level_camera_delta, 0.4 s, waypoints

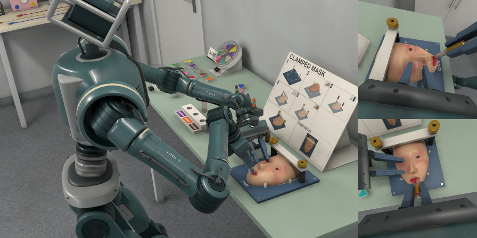R 125 926 1395, 39 91 16, 39 0 -92, 15. L 174 962 1466, 23 68 -69, -96 2 -29, 26. Base. Camera 1024, -5 47 88, 99 11 0

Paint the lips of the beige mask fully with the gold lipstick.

R503498495500500499485 L499505500501500501499 B500500500
